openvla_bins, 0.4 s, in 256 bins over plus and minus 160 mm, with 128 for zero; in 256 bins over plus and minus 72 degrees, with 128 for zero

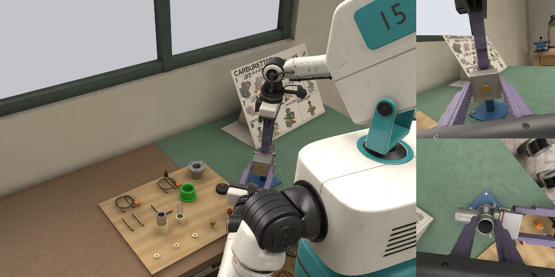R 185 22 1366, -2 84 55, -30 52 -80, 34. L 163 92 1331, 30 -53 79, 95 16 -25, 55. Base. Camera 914, 1 -83 -55

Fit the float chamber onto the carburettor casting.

128 128 128 128 128 128 1 130 124 134 128 128 128 90 128 128 128
